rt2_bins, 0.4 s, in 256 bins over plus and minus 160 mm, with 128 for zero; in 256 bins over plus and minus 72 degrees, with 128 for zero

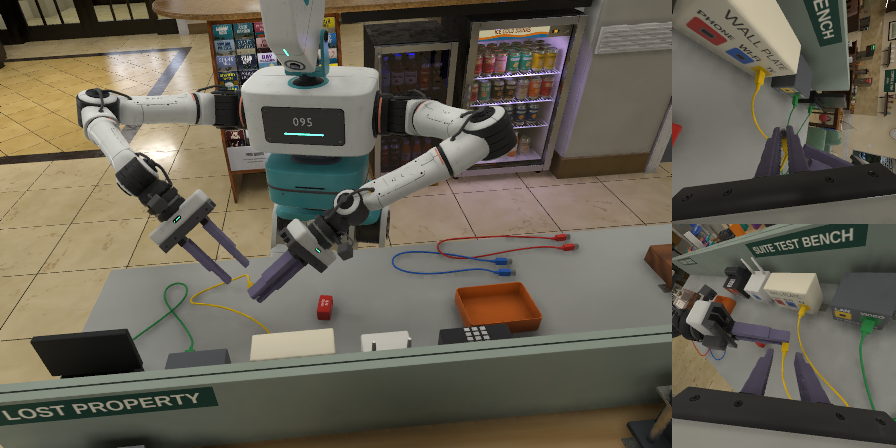R 500 -68 138, 9 66 -75, 51 -68 -54, 39. L 523 -16 100, 50 -68 -54, 41 -36 84, 11. Base. Camera 1158 304 762, -79 -18 -59, -19 98 -5

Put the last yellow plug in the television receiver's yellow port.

0 129 130 125 128 128 128 178 128 128 128 128 128 128 255 128 128 128
